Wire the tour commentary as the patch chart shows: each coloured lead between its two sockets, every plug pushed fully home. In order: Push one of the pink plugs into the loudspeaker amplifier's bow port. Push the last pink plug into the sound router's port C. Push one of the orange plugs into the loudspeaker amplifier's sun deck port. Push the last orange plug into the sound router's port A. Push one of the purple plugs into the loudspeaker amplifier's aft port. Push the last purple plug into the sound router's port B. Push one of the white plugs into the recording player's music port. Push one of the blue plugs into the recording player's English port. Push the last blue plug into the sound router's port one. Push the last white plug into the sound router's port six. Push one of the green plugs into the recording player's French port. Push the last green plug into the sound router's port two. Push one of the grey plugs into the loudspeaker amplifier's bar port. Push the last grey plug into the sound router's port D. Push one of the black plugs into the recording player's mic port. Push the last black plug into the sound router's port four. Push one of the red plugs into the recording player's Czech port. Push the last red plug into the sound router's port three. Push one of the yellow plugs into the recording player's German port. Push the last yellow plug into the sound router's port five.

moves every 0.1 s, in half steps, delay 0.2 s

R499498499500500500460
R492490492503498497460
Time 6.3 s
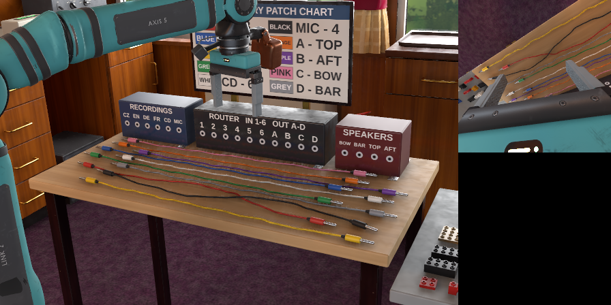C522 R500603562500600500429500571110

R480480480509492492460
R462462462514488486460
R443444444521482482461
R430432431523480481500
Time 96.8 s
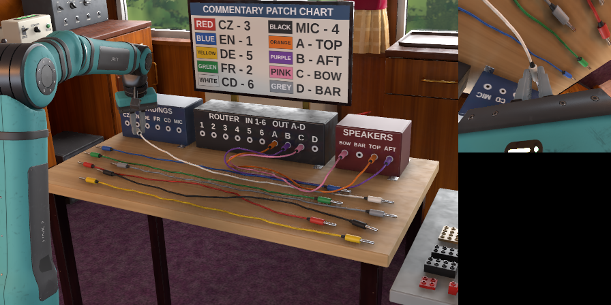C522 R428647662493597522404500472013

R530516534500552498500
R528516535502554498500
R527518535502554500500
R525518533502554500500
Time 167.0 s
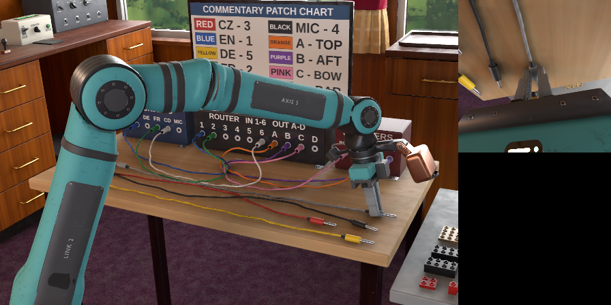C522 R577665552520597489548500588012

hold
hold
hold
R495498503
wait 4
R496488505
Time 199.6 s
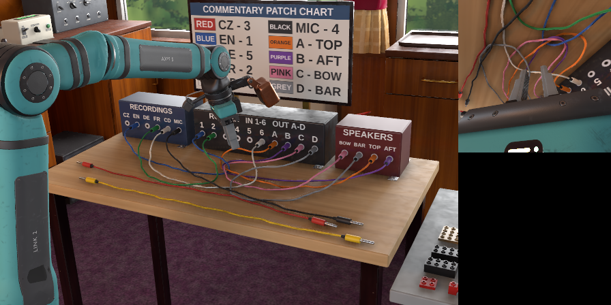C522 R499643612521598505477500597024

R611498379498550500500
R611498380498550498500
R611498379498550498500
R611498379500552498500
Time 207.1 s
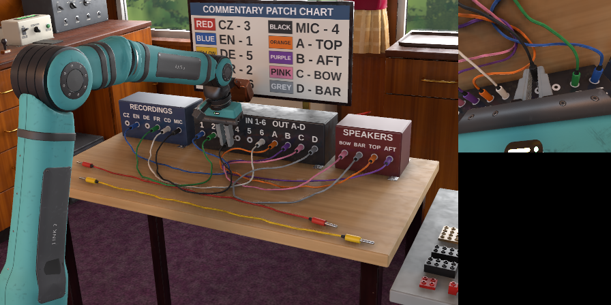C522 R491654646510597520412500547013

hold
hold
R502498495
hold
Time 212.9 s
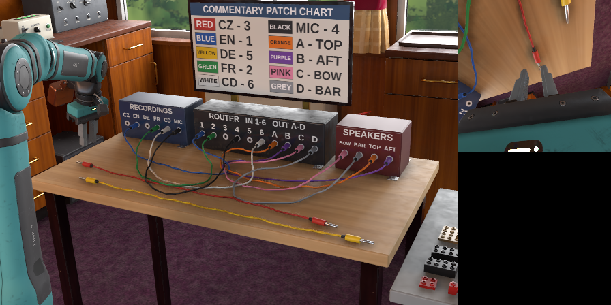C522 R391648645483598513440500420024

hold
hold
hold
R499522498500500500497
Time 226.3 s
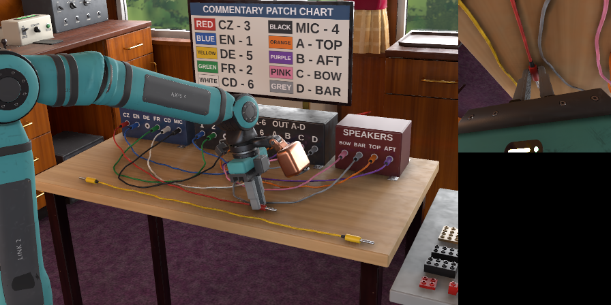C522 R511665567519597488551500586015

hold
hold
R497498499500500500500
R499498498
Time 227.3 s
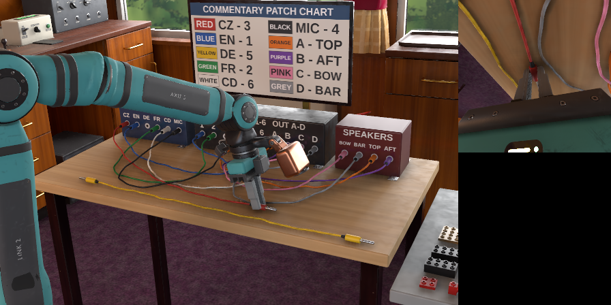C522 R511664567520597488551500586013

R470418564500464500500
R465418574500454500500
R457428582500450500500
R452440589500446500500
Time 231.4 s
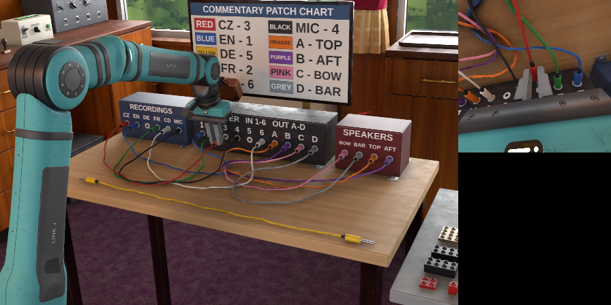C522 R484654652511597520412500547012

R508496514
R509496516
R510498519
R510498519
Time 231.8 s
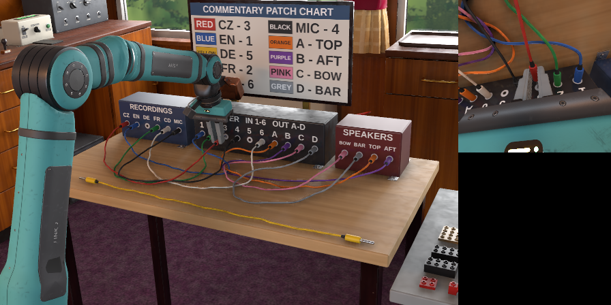C522 R485654654511597520412501547012

R511498521
R512498523
R512498523
R512498523
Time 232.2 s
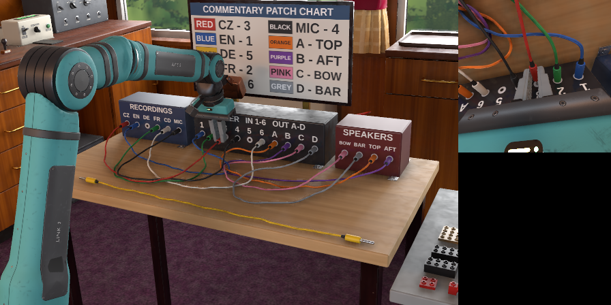C522 R487654656511597519412501547012

R512498523
hold
hold
hold
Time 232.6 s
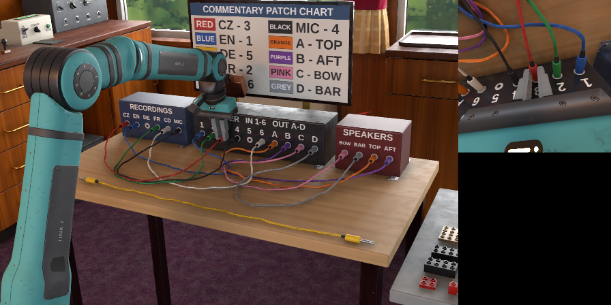C522 R488654659511598519412501547012

hold
R502500504
R501500502504500500512
R500500500
hold
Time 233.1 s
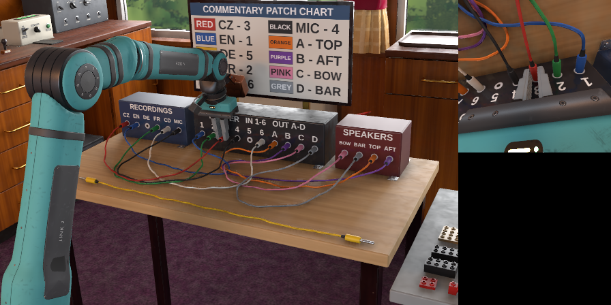C522 R488654660511598519412501547022

hold
R497492495
R493484486
R486472473
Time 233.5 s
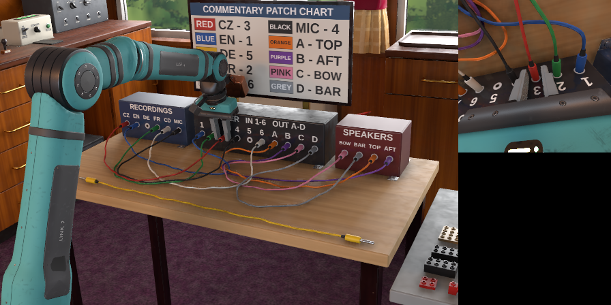C522 R488654660510597520412500547024

R469456455500490500500
R452446439500478500500
R434446433500466500500
R419454433500456500500
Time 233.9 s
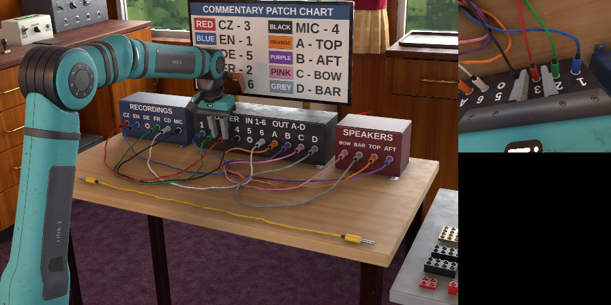C522 R486651656510597520411500545024

R406466438500452500500
R397478444500450500500
R391488448500448500500
R387494453500448500500
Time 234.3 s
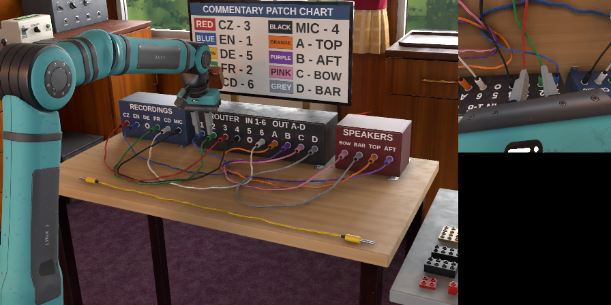C522 R472644645505597522402500521024

R388496454500448500500
R386498455500448502500
R386498453500448502500
R387498453500448502500
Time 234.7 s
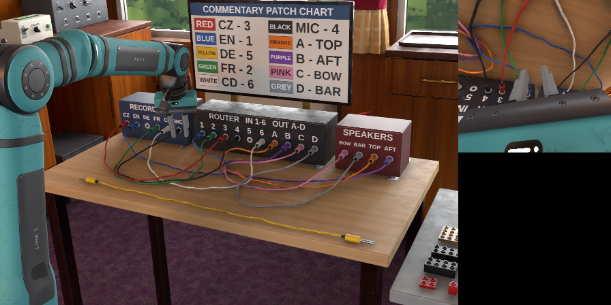C522 R457643639500597523400501498024

R387496453500448502500
R387498453500450502500
R386498453499450502500
R387498455499448502500
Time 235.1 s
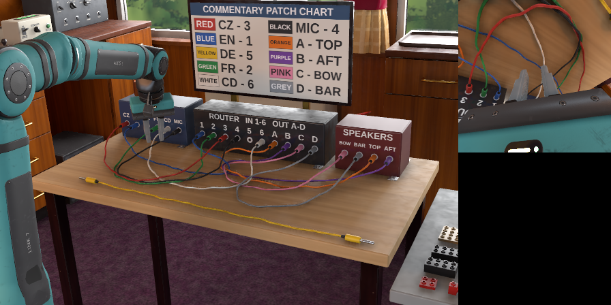C522 R440643633494597522404501471024

R387500453499448502500
R386502454499448502500
R387508452499448502500
R389512453499448502500
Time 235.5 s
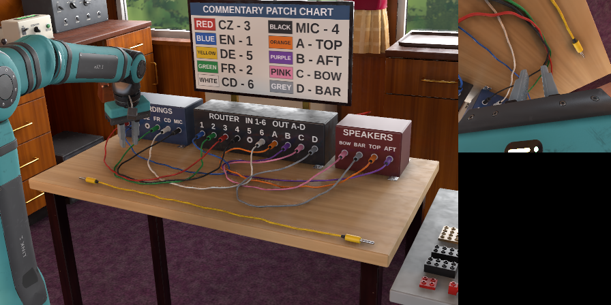C522 R423644626488597519416501446024

R401518457499448502500
R415518463499450501500
R436518470499456501500
R454514479500462500500
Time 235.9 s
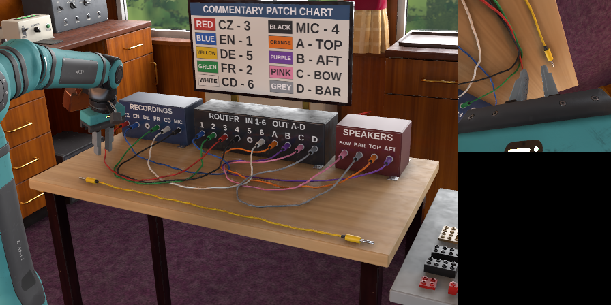C522 R405646619483597515436500423024

R472508486501474502500
hold
hold
hold
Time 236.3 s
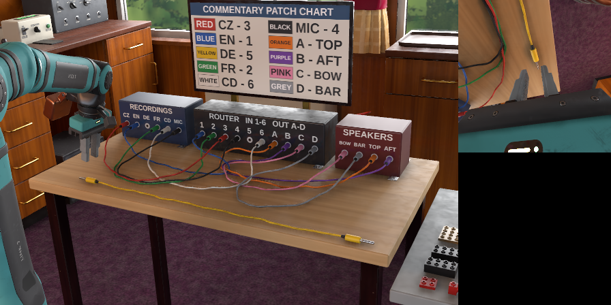C522 R399648617481597512450500414024

hold
R499520498500500500497
R499544498
R499568498
R499574498
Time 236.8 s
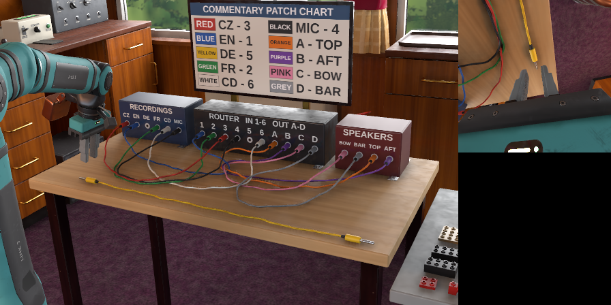C522 R399649616480597512450500413023

R500564496
R501550497500498500494
R500532496
R499520498
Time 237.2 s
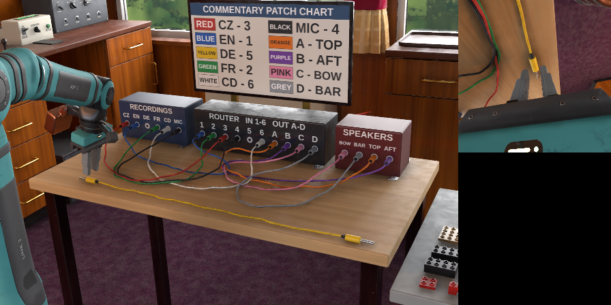C522 R399660617480597511450500413015

R499512498
R499508498
hold
R501502497
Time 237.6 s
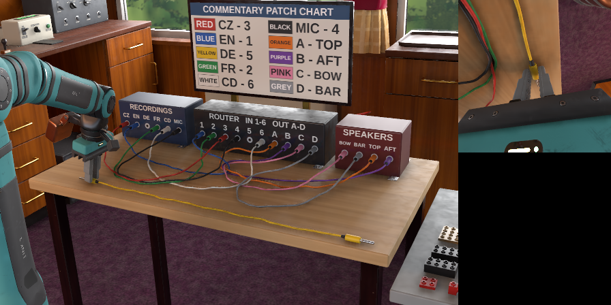C522 R399664616480597511451500413015

hold
R501498497500500500485
hold
hold
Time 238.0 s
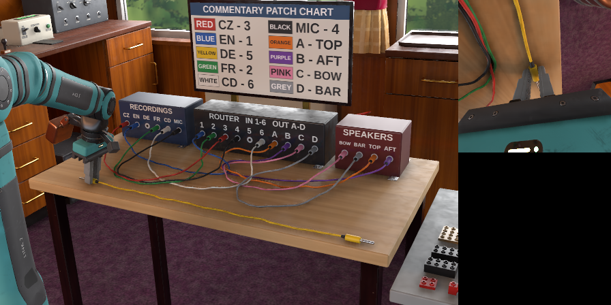C522 R399665616480597511451500413015

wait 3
R502486503
R504472511500502500500
R508454526500512500500
R510440538500522500500
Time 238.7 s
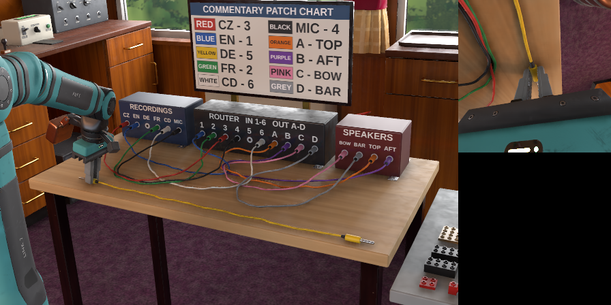C522 R399664617480597511451500413012

R513432550500534500500
R514432557502544499500
R515438565502548499500
R515446572502552499500
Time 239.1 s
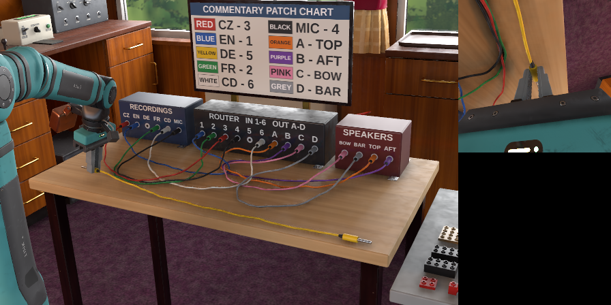C522 R401656623481597513441499419012

R516456579501552499500
R516466583500552500500
R515478587500552500500
R517486588500550500500
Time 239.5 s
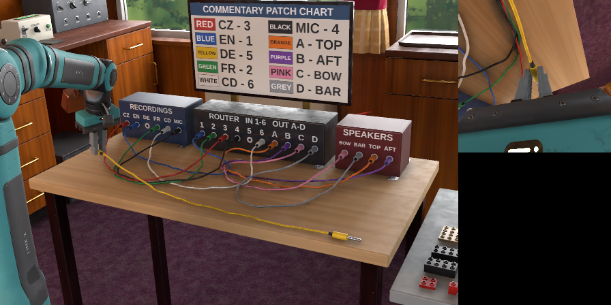C522 R403649632485598517424500435012

R518494587503550499500
R520498589503550499500
R523502588503552499500
R524506587503552499500
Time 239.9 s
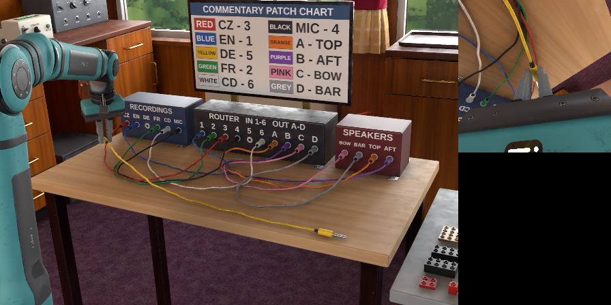C522 R405646646490598519409499458012

R527510586501552498500
R530512583500552498500
R533516583500552500500
R536516580502552500500
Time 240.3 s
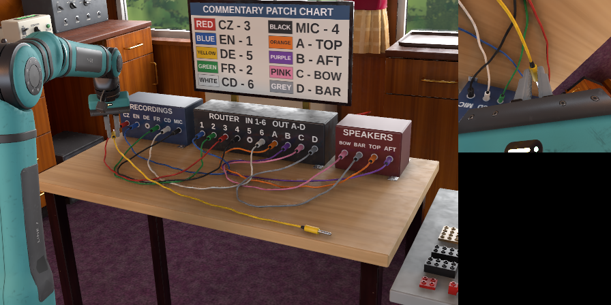C522 R409648661497598522401500487012

R538518579502552500500
R539520576502552498500
R536520569500552498500
R533518559500550498500
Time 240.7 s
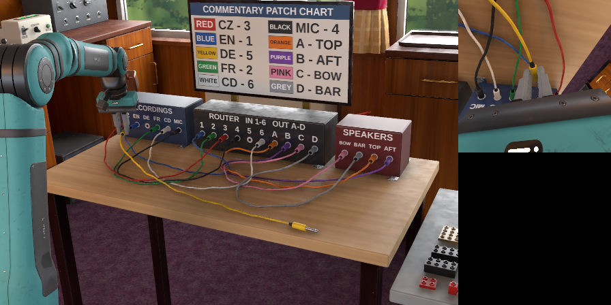C522 R414650672502598522401500511012

R525512543500544500500
R518506530502538499500
R511502517502526499500
hold
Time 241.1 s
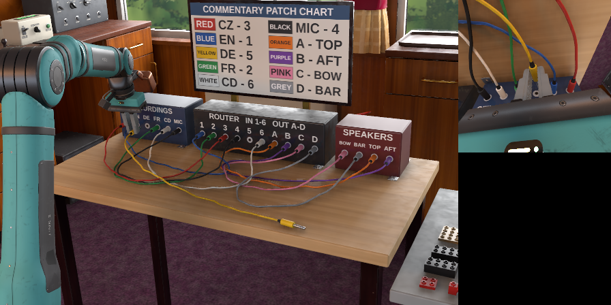C522 R419654682509598520408500539012

R503498501
hold
hold
R501496502
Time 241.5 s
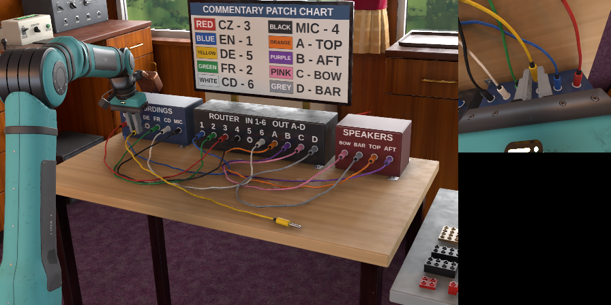C522 R420654684511597520412500547012

R504498507
R506498511
R508498511
R509496513
R509496513
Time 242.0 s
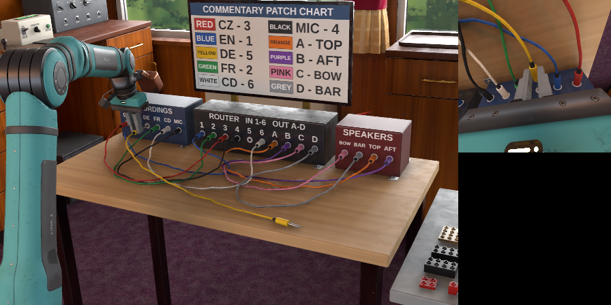C522 R421654685511597520412500547012

R510496515
R509496518
R510496519
R511496521
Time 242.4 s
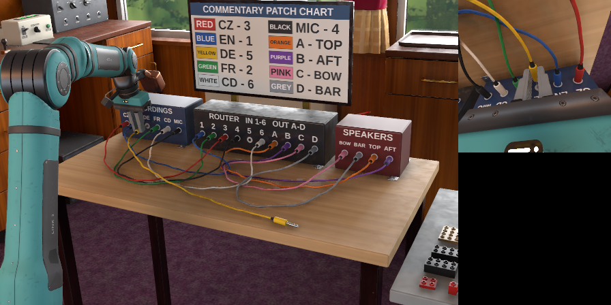C522 R422654687511597520412500547012

R512498523
R511498521
R512498523
R512498523
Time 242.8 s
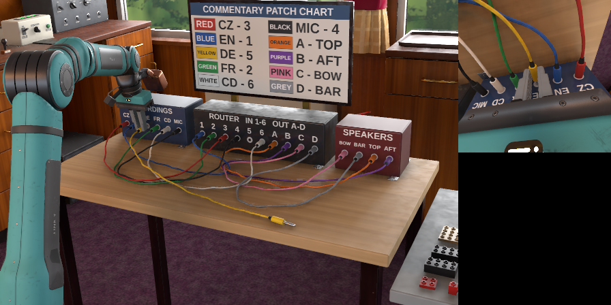C522 R424654690510598518412500547013

R509498518
hold
hold
hold
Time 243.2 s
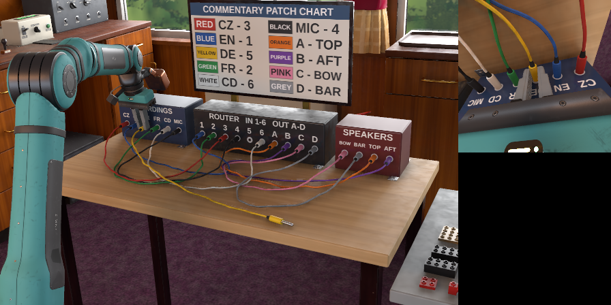C522 R425654693510598518412500547013

R502498504
R500498500504500498511
hold
hold
hold
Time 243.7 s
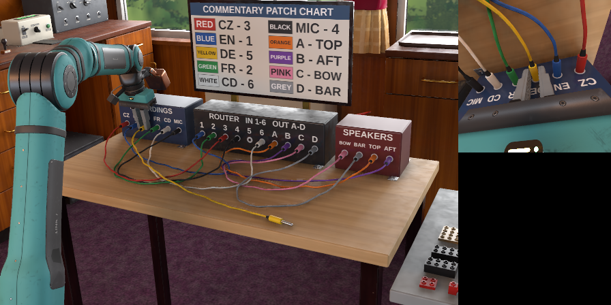C522 R425655693511598518412501547024

R498490492
R492480481
R486464462
R487446430500508500500
